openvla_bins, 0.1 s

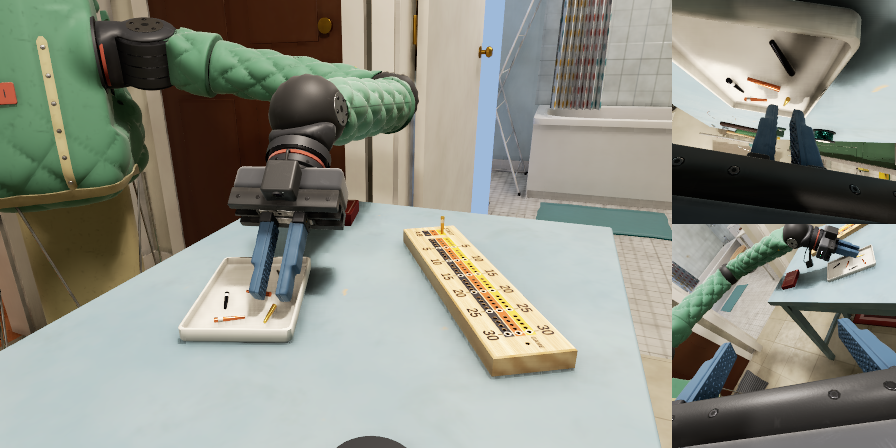R -521 -170 448, 86 21 46, 23 65 -72, 110. L -60 58 451, -13 88 -46, 98 4 -20, 15. Camera 1038, -3 -94 -35

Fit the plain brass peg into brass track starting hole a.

128 128 128 128 128 128 255 128 130 129 128 128 128 34
